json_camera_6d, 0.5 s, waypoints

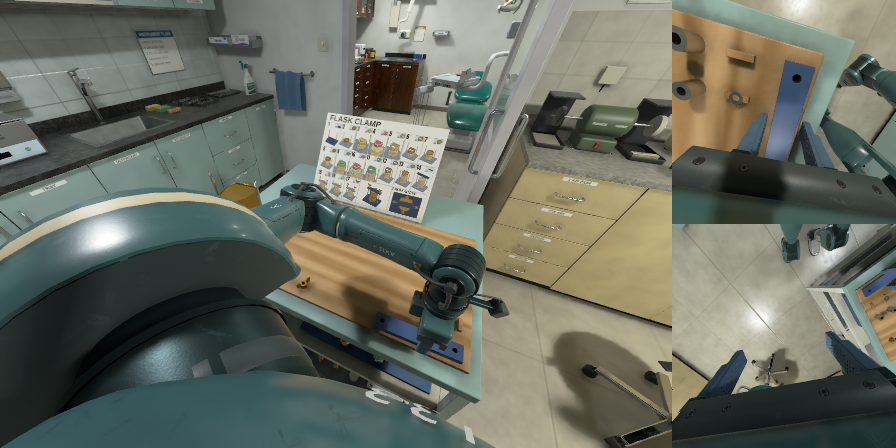R 428 174 87, 0 76 65, -64 -50 59, 110. L 180 227 482, 0 76 65, -41 59 -70, 46. Base. Head 50 40. Camera 515, 0 -76 -65
{"right": {"position": [0.428, 0.174, 0.087], "rotation": [-0.770, 0.413, -0.485, -0.637, -0.500, 0.586], "gripper": 0.110}, "left": {"position": [0.180, 0.227, 0.482], "rotation": [0.910, 0.267, -0.317, -0.414, 0.587, -0.695], "gripper": 0.046}, "base": [0.000, 0.000, 0.000], "head": [0.880, 0.706]}

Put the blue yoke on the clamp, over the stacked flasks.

{"right": {"position": [0.428, 0.175, 0.087], "rotation": [-0.770, 0.413, -0.485, -0.637, -0.500, 0.586], "gripper": 0.110}, "left": {"position": [0.180, 0.231, 0.485], "rotation": [0.910, 0.266, -0.318, -0.414, 0.588, -0.694], "gripper": 0.046}, "base": [0.000, 0.000, 0.000], "head": [0.879, 0.706]}
